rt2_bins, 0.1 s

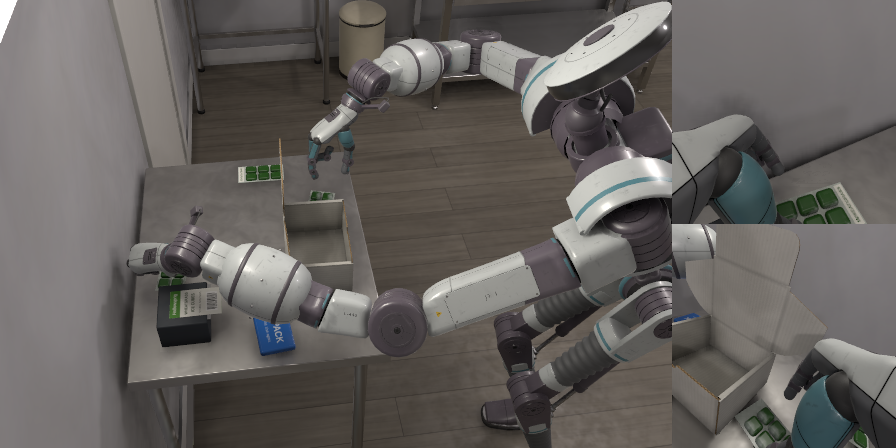R 629 -270 124, 0 27 -96, 95 31 8, 39, tips 21 17 153, 21 99 154, 8 54 93. L 1033 7 73, -2 -46 -89, -100 4 0, 40, tips 22 -17 153, 21 -99 155, 8 -54 93. Base. Camera 663 1097 1296, -3 -71 -71, -100 3 0

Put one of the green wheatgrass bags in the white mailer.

0 129 124 124 132 130 115 171 128 128 128 128 128 128 128 128 128 128 128 128 128 128 128 170 128 128 128 128 128 128 128 128 128 128 128 128
